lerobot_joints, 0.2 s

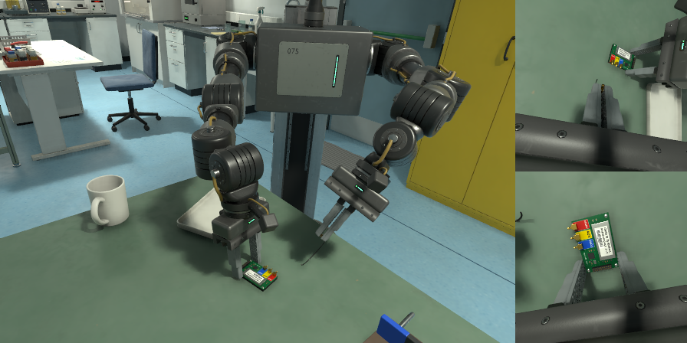R joints 76 -4 3 16 -38 -86 -12, 752 -153 15, 8 11 -99, 79 -61 0, 44. L joints 86 6 -75 46 -63 4 -80, 732 -7 88, 28 -56 -78, -51 -77 37, 3. Torso joints 620. Camera 1261 -120 496, -88 -3 -47, -5 100 3
{"right_j1.pos": 75.5, "right_j2.pos": -3.5, "right_j3.pos": 2.9, "right_j4.pos": 16.3, "right_j5.pos": -37.9, "right_j6.pos": -86.0, "right_j7.pos": -12.1, "right_grip.pos": 40, "left_j1.pos": 86.3, "left_j2.pos": 5.9, "left_j3.pos": -75.1, "left_j4.pos": 45.9, "left_j5.pos": -62.5, "left_j6.pos": 3.8, "left_j7.pos": -79.5, "left_grip.pos": 3, "t1.pos": 619.8}

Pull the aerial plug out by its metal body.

{"right_j1.pos": 75.5, "right_j2.pos": -3.3, "right_j3.pos": 3.9, "right_j4.pos": 17.8, "right_j5.pos": -41.8, "right_j6.pos": -87.8, "right_j7.pos": -8.7, "right_grip.pos": 31, "left_j1.pos": 86.2, "left_j2.pos": 6.0, "left_j3.pos": -75.1, "left_j4.pos": 46.0, "left_j5.pos": -62.6, "left_j6.pos": 3.7, "left_j7.pos": -79.4, "left_grip.pos": 0, "t1.pos": 619.8}
